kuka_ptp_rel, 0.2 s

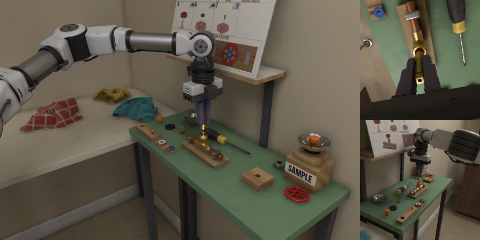R joints -27 106 94 88 74 87 43, 776 -171 121, 0 -1 -100, 97 -23 0, 11. Torso joints 630. Camera 161 -648 485, 66 62 -42, 67 -74 -4

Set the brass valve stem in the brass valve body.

PTP_REL {A1 0.07, A2 -0.72, A3 0.69, A4 0.52, A5 0.72, A6 -0.84, A7 -0.43}
GRIP(0.0)
